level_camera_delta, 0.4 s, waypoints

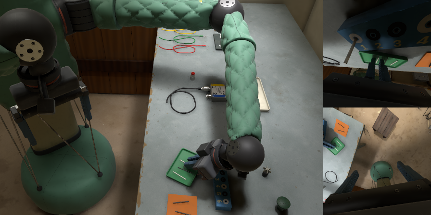R -212 431 382, 0 100 0, -81 0 -58, 110. L 86 693 466, -55 75 37, -56 0 -83, 11. Camera 713, 0 70 71, 100 0 0

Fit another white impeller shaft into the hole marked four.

R500500500500500500500 L500500500500501500497
